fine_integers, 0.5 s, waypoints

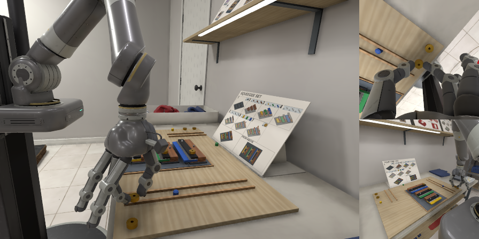R 416 -364 68, -1 -2 -100, -81 -59 2, 19, tips 0 -23 176, 30 105 171, 0 20 178, -30 106 171. Base. Camera 449 -776 341, 16 96 -23, 99 -16 4
41625,-36361,6792,27833,-14125,50,1904,0,-2273,17583,3034,10510,17075,0,1961,17806,-3034,10600,17101,0,0,0

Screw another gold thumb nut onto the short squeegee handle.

41549,-32859,9563,31006,-3954,45,423,0,-1859,17436,3034,10579,17066,0,1302,17574,-3034,10566,17126,0,0,3
